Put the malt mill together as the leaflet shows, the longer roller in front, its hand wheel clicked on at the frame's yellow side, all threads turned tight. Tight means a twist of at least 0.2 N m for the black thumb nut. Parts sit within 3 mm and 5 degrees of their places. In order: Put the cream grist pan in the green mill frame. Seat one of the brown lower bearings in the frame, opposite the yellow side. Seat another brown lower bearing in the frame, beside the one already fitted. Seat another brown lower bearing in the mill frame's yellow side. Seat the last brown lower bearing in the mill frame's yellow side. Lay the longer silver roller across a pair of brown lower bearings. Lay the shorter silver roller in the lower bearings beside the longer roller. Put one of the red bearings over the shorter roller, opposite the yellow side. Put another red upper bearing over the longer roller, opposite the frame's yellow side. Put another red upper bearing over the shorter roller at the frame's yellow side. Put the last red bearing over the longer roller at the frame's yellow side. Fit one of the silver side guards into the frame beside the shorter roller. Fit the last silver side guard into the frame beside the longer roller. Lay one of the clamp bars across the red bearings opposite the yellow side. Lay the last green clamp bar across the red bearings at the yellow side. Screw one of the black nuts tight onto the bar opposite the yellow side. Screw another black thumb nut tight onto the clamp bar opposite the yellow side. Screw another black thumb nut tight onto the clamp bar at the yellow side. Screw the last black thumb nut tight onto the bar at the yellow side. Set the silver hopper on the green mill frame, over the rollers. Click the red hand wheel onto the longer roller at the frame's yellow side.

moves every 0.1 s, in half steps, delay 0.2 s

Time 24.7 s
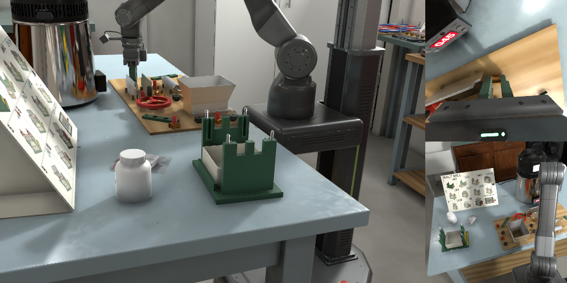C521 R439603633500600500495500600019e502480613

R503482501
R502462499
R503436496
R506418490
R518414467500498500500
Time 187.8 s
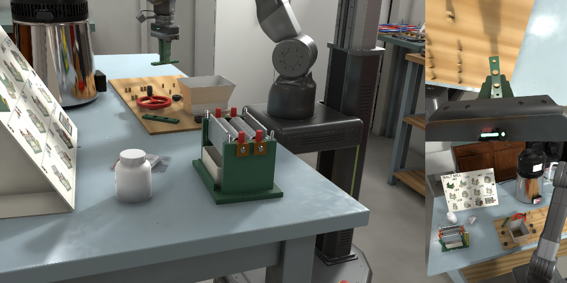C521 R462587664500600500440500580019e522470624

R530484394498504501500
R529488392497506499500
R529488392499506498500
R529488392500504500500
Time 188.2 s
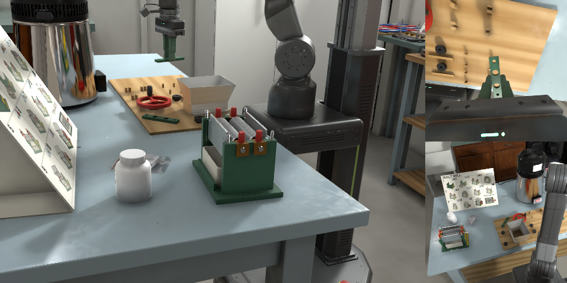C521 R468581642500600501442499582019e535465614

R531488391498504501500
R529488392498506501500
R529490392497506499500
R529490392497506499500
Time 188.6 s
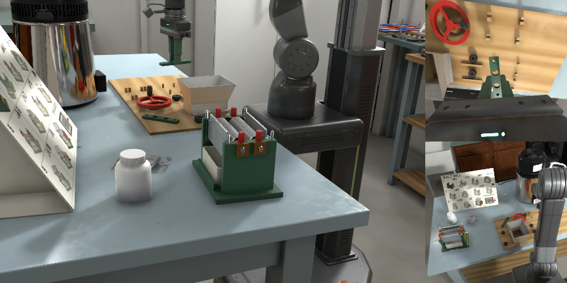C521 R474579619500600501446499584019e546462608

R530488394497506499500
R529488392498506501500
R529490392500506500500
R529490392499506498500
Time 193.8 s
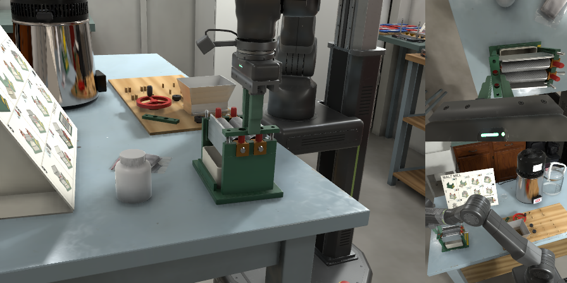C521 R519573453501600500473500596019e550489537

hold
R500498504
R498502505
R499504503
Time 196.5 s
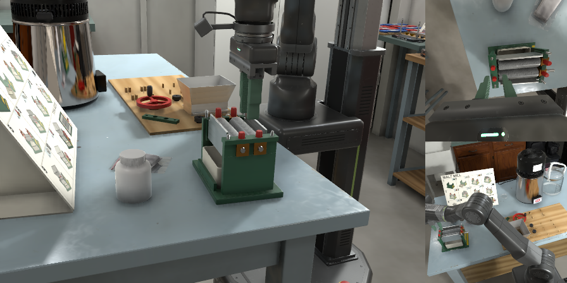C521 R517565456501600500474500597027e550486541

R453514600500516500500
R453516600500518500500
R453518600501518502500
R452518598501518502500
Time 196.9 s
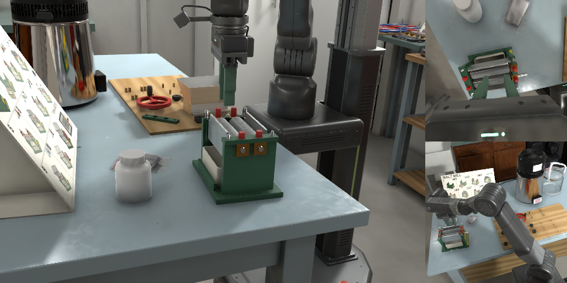C521 R507566477501600499485501599034e547477555

R452518598500520500500
R453516600500520500500
R453516600503520501500
R455518599503520501500
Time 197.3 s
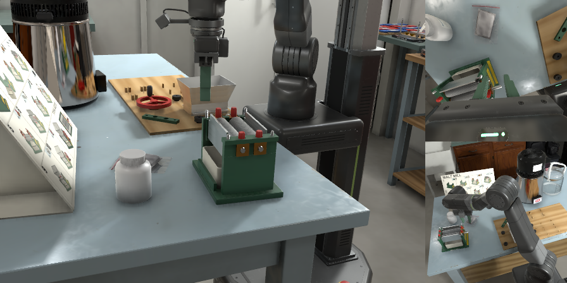C521 R496571498501600499500501600034e544471566

R452518598500520500500
R453518600500518500500
R453518600501518502500
R452518598501518502500
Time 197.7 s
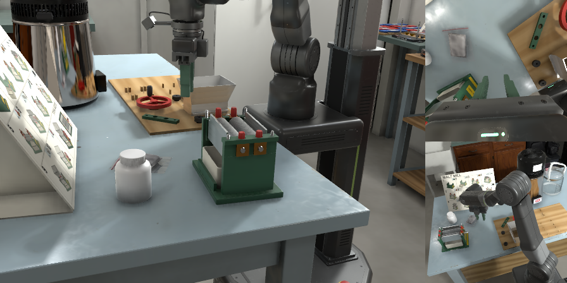C521 R486575519501600499515500599034e542468575

R454524597501518502500
R456534593501518502500
R461546582500516500500
R469558563500512500500
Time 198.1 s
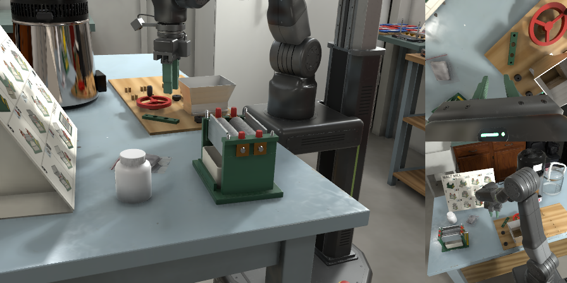C521 R475580540500600499528501596034e538467582

R480558541503510501500
R490546519503506501500
R499528507501504502500
R502512503
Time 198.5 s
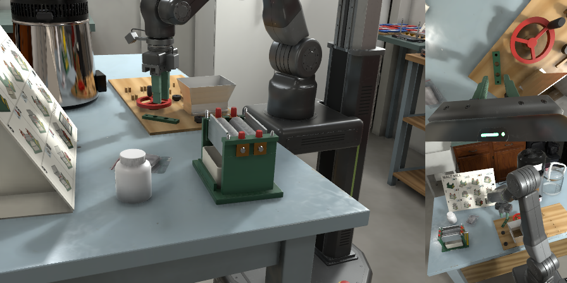C521 R468591554501600500538500593034e530470583

hold
hold
hold
hold
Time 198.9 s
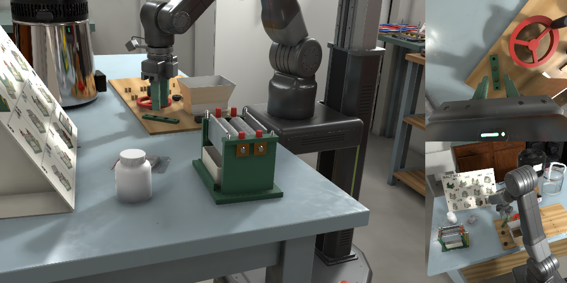C521 R468595555500600500539500592034e528471581

hold
R502498499
hold
R502500499
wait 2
R501514502
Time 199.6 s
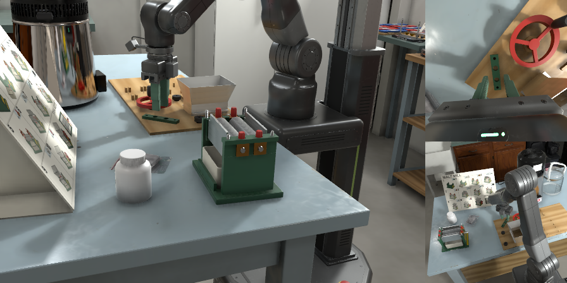C521 R468595555500600500539500592034e528471581

R501528502500498500500
R501534502
R503528501
R503516501
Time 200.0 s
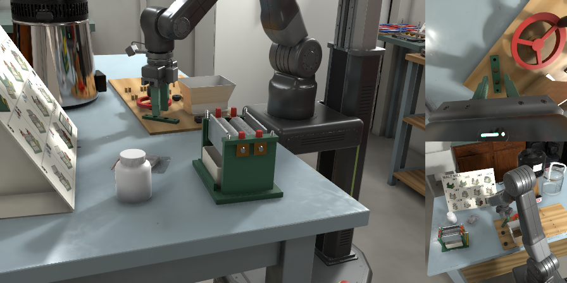C521 R468599555500600500539500592034e526472579

R501506502
R501500502
hold
R503498501500500500466
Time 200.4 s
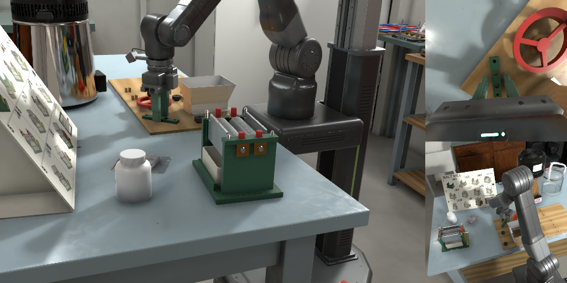C521 R468603555500600500539500592034e524474578

hold
hold
hold
hold
hold
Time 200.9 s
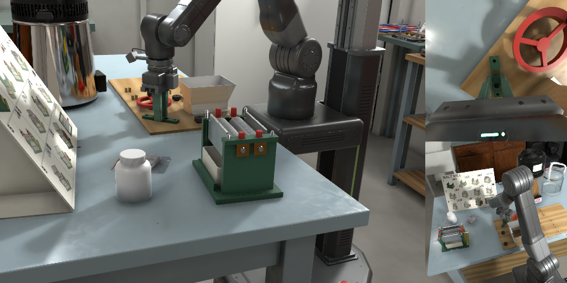C521 R468603555500600500539500592019e524474578

R501496502
R501484502
R503468496498498501500
R512448484498492501500
R522436469500486500500
R533436449502482499500
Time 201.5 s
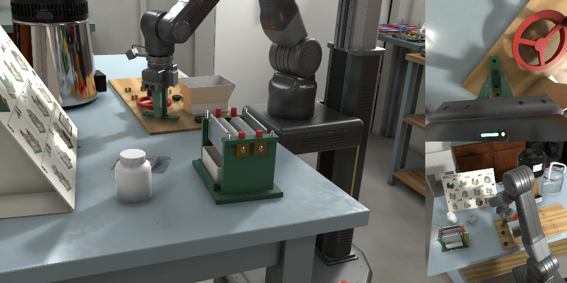C521 R468600555500600500538500593019e526472579

R541446431499480498500
R548456422499478498500
R551462419500476500500
R551466416500474500500
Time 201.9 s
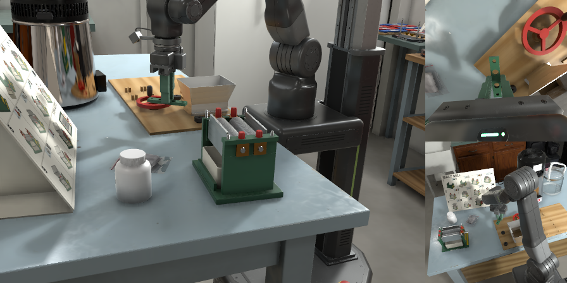C521 R475587544500600500526500597019e535469581

R551468416499474498500
R552470418499474498500
R552470418498474501500
R551468416498474501500
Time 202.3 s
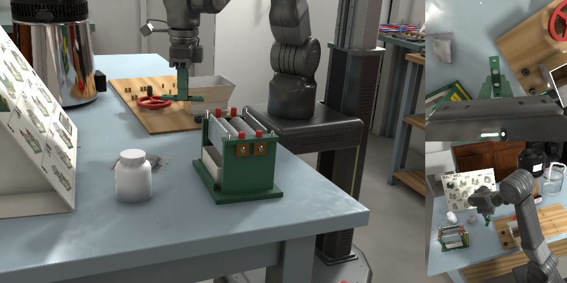C521 R486579526500600500507500600019e542468577

R550468417499476498500
R550470417499478498500
R551474419499478498500
R548480427500482500500
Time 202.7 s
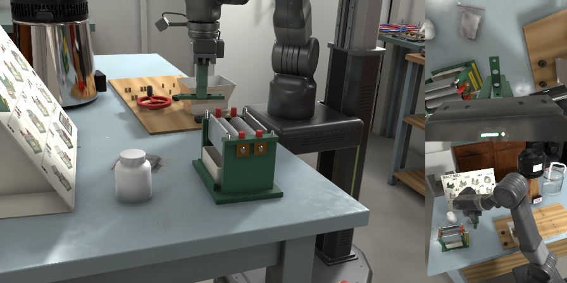C521 R497573507500600500488500599019e546469571

R541488438500486500500
R526500460497490499500
R513510481497494499500
R504508495
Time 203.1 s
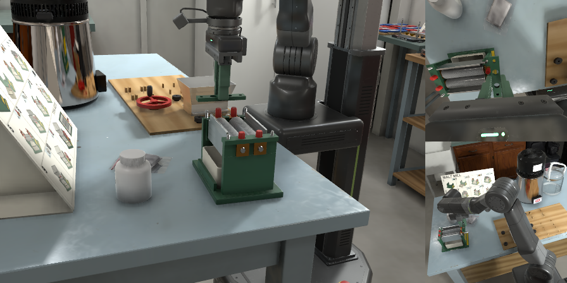C521 R507569490500600501475499597019e549472564

hold
hold
R499498503
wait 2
R499498503
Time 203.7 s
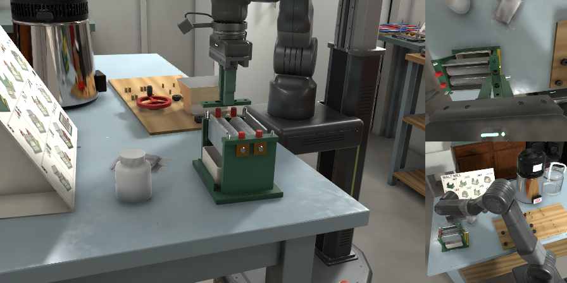C521 R508571488500600500472500596019e549473562

hold
R499498503
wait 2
R502500503
R504504503
R505506502500502500500
R504506503
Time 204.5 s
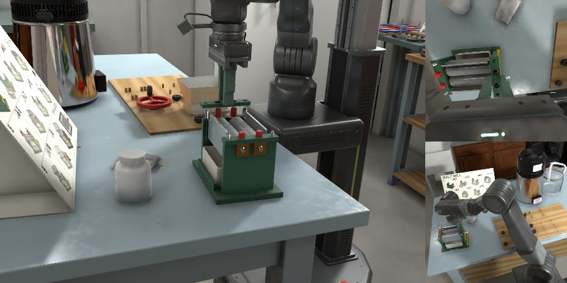C521 R508571488500600500472500596019e549473562

R499506503
R498504501
hold
R502498503
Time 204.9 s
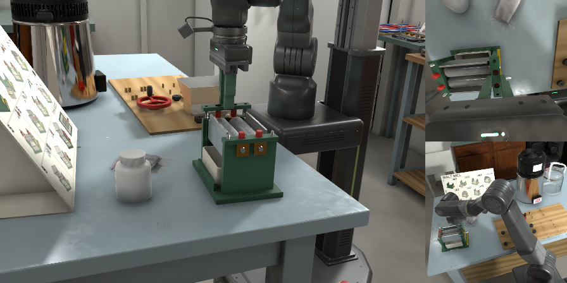C521 R509573488500600500473500596019e549473561

R503498505
R500498504
R498498501
R500498500
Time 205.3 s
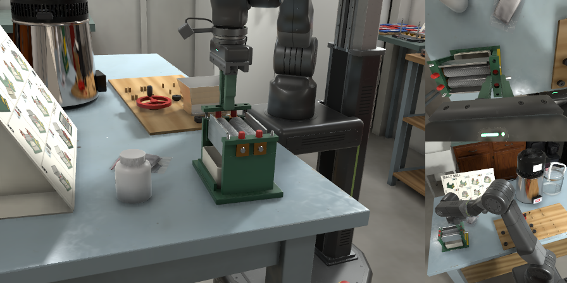C521 R509573488500600500473500596019e549473561

R503498501
R502498503
R499500507
R500504504
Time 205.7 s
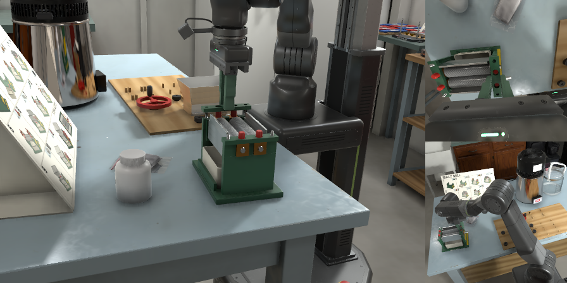C521 R509573488500600500473500596019e549473561

R500506500
R500508500
R501506502
R501506502
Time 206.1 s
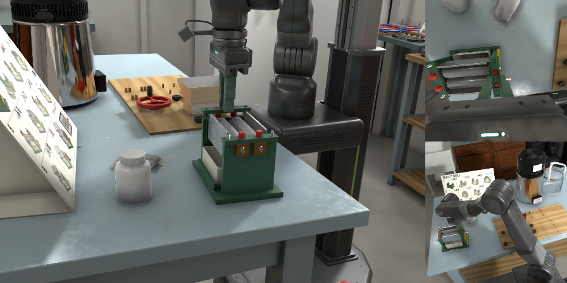C521 R509574488500600500473500596019e549473561

R501508502
R501508502
R499504503
R499500503
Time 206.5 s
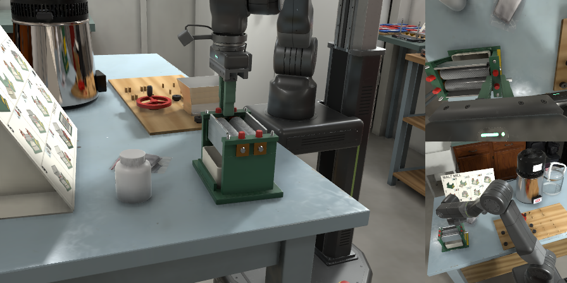C521 R509576488500600500473500596019e548474560

hold
R501500502
hold
R501500502500500500510
R501500502500500500508
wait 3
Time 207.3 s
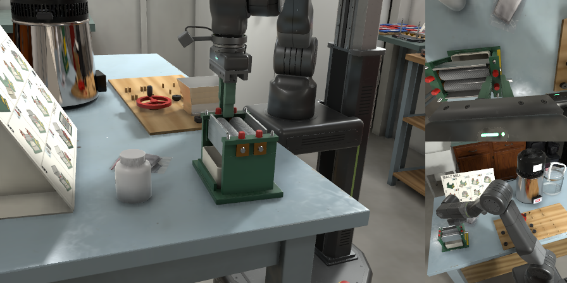C521 R509577488500600500473500596021e548474559

hold
R499492503
R499478503
R500460504500498500500
R501438506500496500500
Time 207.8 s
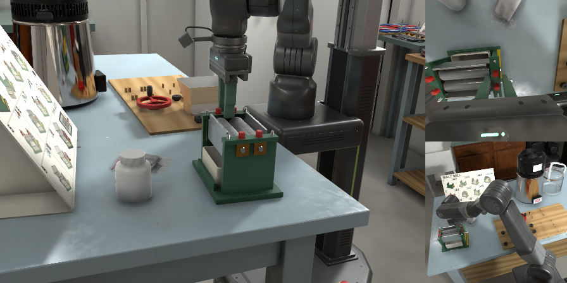C521 R509577488500600500473500596027e548474559

R497440523500484500510
R488470557500460500500
R481502584500438500500
R479518590500430500500
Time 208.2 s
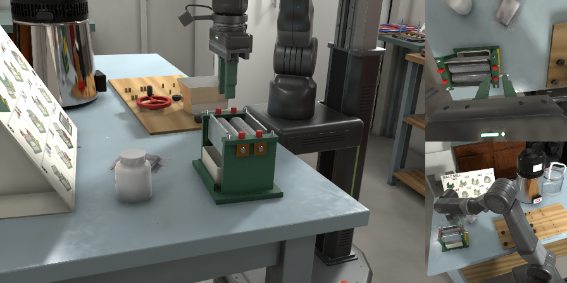C521 R508566490500600500467500595027e550471565

R481524584500428500500
R484524578502428499500
R485522575503428501500
R484524573501426502500
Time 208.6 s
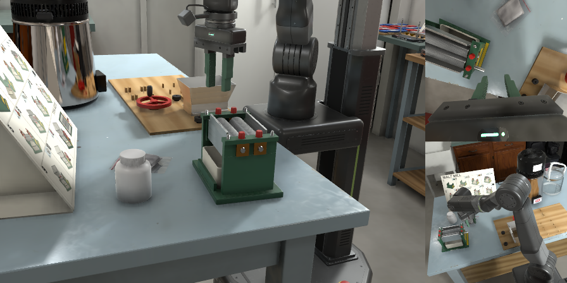C521 R504569507500600499426501568037e550467576

R484524573500426500500
R484522573500428500500
R484522573500428500500
R484526573500428500500
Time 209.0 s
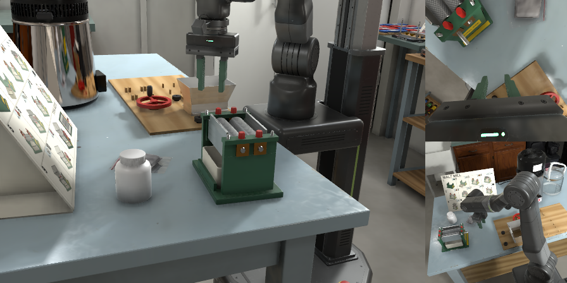C521 R500574523500600500402500519037e550465583

R484530573501428502500
R483534576501428502500
R485542571500430500500
R488550560500436500500
